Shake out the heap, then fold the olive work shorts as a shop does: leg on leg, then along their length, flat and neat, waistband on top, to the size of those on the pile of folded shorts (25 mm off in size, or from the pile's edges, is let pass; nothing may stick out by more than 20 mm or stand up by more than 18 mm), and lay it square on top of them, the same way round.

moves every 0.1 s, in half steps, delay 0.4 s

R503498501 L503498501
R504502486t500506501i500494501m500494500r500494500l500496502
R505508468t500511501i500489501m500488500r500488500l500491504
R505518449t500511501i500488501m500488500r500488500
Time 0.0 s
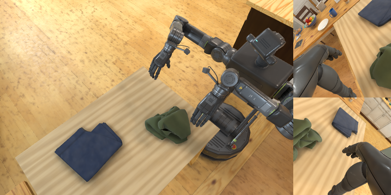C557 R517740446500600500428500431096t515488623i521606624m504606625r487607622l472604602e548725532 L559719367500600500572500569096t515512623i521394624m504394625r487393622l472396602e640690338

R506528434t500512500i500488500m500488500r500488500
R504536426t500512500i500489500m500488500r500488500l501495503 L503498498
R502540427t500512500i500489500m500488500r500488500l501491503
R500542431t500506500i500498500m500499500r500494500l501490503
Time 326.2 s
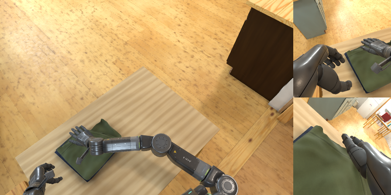C557 R407787352487599511424483563030t556604574i527643597m504653602r482645597l461623585e512745335 L398733302530591528574496432048t515485625i521422626m504421625r487421622l473419609e432730212

R506520503
R508512507
R509506508
R511502512
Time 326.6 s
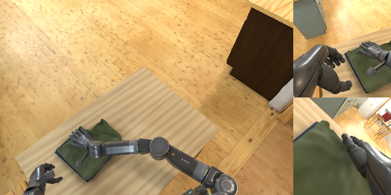C557 R406794352487599511424483562030t556604574i527643597m504653602r482645597l461623585e511749334 L398733302530591528574496432048t515485625i521422626m504421625r487421622l473419609e432730213

R515500514
R520498519e512496516
R522498522e514494520
R522496522
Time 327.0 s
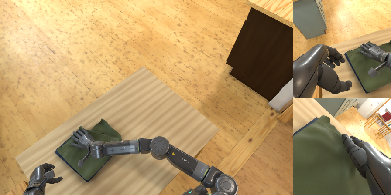C557 R407797354487598511424483563030t556604574i527643597m504653602r482645597l461623585e512750335 L398733302530591528574496432048t515485625i521422626m504421625r487421622l473419609e432730212

R522498522
R519496521
R519498521
R519498521
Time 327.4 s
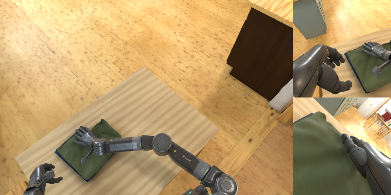C557 R411797358487598511424483562030t556604574i527643597m504653602r482645597l461623585e516749340 L398733302530591528574496432048t515485625i521422626m504421625r487421622l473419609e432731213

R519498521
R519496521
R521498520
R520496519
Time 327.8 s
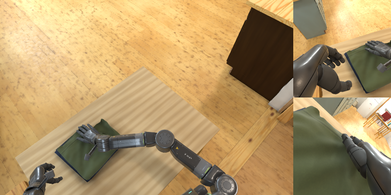C557 R414797363487598511424483562030t556604574i527643597m505653602r482645597l461623585e519749344 L398733302530591528574496432048t515485625i521422626m504421625r487421622l473419609e432730213

R520494519
R520490514
R521486516
R520480514
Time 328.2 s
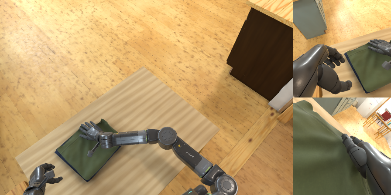C557 R417797366487598511424483563030t556604574i527644597m504653602r482645597l461623585e523749348 L398733302530591528574496432048t515485625i521422626m504421625r487421622l473419609e432731212

R520478514
R520476507
R521474504
R524470498e516482512
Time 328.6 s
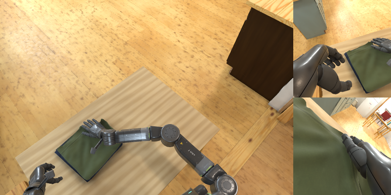C557 R421794370487598511424483563030t556604574i527644597m504653602r482645597l461623585e526748351 L398733302530591528574496432048t515485625i521422626m504421625r487421622l473419609e432731212

R529468495e520478514
R527472491
R523478492
R514484492
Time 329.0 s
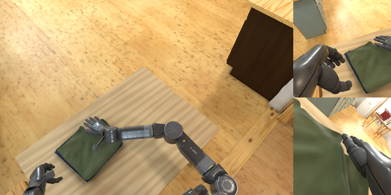C557 R424790371487598511424483563030t556604574i527644597m504653602r482645597l461623585e530745354 L398733302530591528574496432048t515485625i521422626m504421625r487421622l473419609e432730212

R510490497
hold
hold
hold
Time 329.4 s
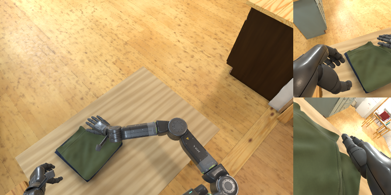C557 R429785369487598511424483563030t556604574i527644597m504653602r482645597l461623585e534742357 L398733302530591528574496432048t515485625i521422626m504421625r487421622l473419609e432730212

R509496495499500498500
R515496489498500497500
R522496485495500496500
R525496483493500492500
R526496485493500492500
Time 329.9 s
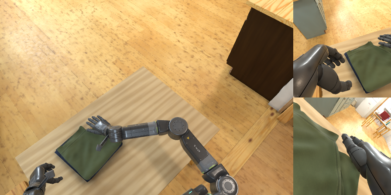C557 R429785369487599511424483563030t556604574i527644597m504653602r482645597l461623585e534742357 L398733302530591528574496432048t515485625i521422626m504421625r487421622l473419609e432730212

R522496485493500492500
R519498489493500492500
R517498493493500492500
R515500498494500494500
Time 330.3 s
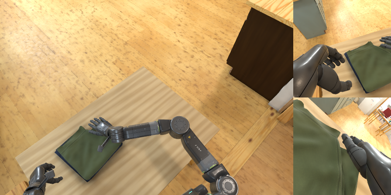C557 R434784365492599507423489563030t556604574i527644597m504653602r482645597l461623585e536741358 L398733302530591528574496432048t515485625i521422626m504421625r487421622l473419609e432730212

R510504501
R509514504499500498500
R509522504
R509526504
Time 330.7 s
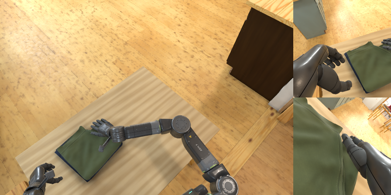C557 R437785364497600503423496564030t556604574i527644597m504653602r482645597l461623585e537740359 L398733302530591528574496432048t515485625i521422626m504421625r487421622l473419609e432730212

R509524504
R510518506e505506504
R511510507 Le501494502
R513504511
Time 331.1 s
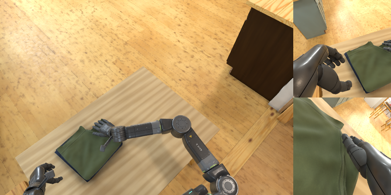C557 R438789365497600502423496563030t556604574i527644597m504653602r482645597l461623585e538743360 L398733302530591528574496432048t515485625i521422626m504421625r487421622l473419609e432730212

R514500513
R515500514
R516500516
R517500518
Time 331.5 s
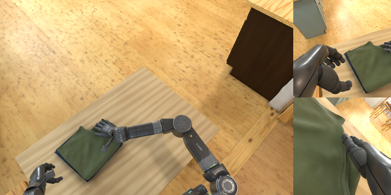C557 R441792367497600503423496564030t556604574i527644597m504653602r482645597l461623585e540743361 L398732302530591528574496432048t515485625i521422626m504421625r487421622l473419609e432730212

R517498518
R517498518
R517498518
R514498517
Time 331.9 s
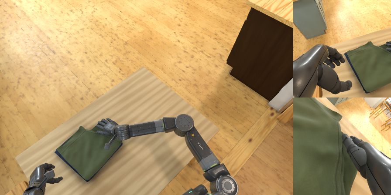C557 R443792370497600503423496563030t556604574i527644597m505653602r483645597l461623585e543744362 L398733302530591528574496432048t515485625i521422626m504421625r487421622l473419609e432730212

R514496517
R517496518
R517498518
R516498516
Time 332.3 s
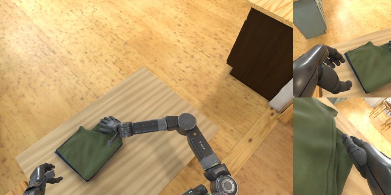C557 R446792374497600503423496563030t556604574i527644597m504653602r482645597l461623585e546744364 L398733302530591528574496432048t515485625i521422626m504421625r487421622l473419609e432730212

R516498516
R515498514
R515498514e511496503
R517494513
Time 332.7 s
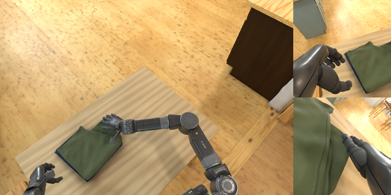C557 R449792377497600503423496563030t556604574i527644597m504653602r482645597l461623585e549745365 L398733302530591528574496432048t515485625i521422626m504421625r487421622l473419609e432730212

R518488515
R516482512
R514476513
R512472509498500501500
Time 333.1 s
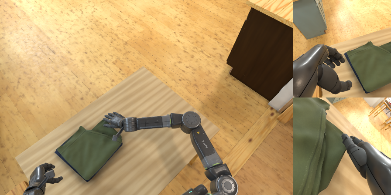C557 R452792380497600503423496563030t556604574i527644597m504653602r482645597l461623585e552744366 L398732302530591528574496432048t515485625i521422626m504421625r487421622l473419609e432729212

R511472507497500502500
R508470507493500504500
R508466507491498505500
R510462506490498506500
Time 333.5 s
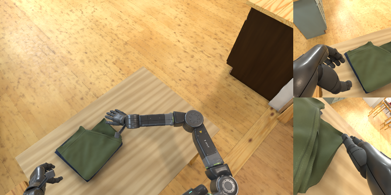C557 R454788383497600502423496563030t556604574i527644597m504653602r482645597l461623585e555743367 L398733302530591528574496432048t515485625i521422626m504421625r487421622l473419609e432730212

R511458503488498507500
R510452501488498507500
R512450500487498505500
R511446499488498507500e507482501
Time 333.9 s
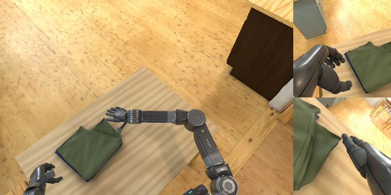C557 R456782384494600496422498563030t556604574i527644597m504653602r482645597l461623585e558742368 L398733302530591528574496432048t515485625i521422626m504421625r487421622l473419609e432730212

R511442499488498507500
R512438498488498507500
R512434498488500507500
R511432496488500507500
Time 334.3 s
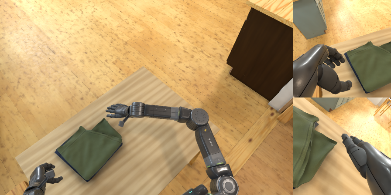C557 R458771384489598486421499562030t556604574i527644597m504653602r482645597l461623585e560739369 L398733302530591528574496432048t515485625i521422626m504421625r487421622l473419609e432730212

R510426494488498507500
R512422493488498507500
R512420493487498505500e491470492
R514416492489498504500e491466489
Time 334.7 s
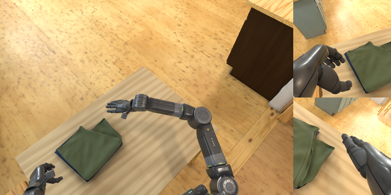C557 R459760383485597479421501561030t556604574i527644597m504653602r482645597l461623585e562736368 L398733302530591528574496432048t515485625i521422626m504421625r487421622l473419609e432730212

R513416490490498506500e491466489
R510428490491498505500
R508446493493500504500
R505468497
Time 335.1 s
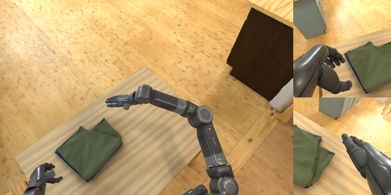C557 R461744382481594470420503560030t556604574i527644597m504653602r482645597l461623585e561730367 L398733302530591528574496432048t515485625i521422626m504421625r487421622l473419609e432730212

R503488498498500501500
R502498499
hold
hold
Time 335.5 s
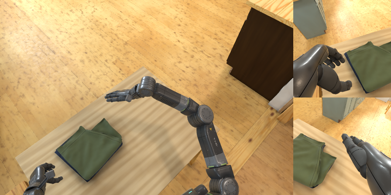C557 R463732381479592466420503560030t556604574i527644597m504653602r482645597l461623585e560725366 L398733302530591528574496432048t515485625i521422626m504421625r487421622l473419609e432730212

Rt503498501i500498502
Rt518481511i498490510m500493506r500498503l500499500
Rt521453530i496481518m500483515r502489511l501497504
Rt500425543i495473520m500468519r503483515l505492509
Rt457410540i496474516m499466516r504471519l509485515
